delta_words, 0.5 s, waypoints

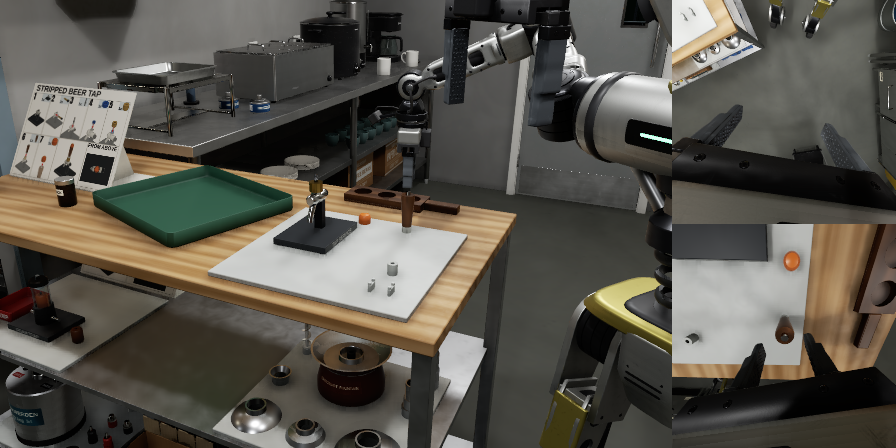R 165 413 1315, 0 100 0, 20 0 98, 54. L 151 106 583, 0 100 0, 47 0 -88, 110. Base. Camera 1406, 0 37 93, 100 0 0

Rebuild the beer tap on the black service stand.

R down 63 away 2 tipaway 0 L right 0 B500500500
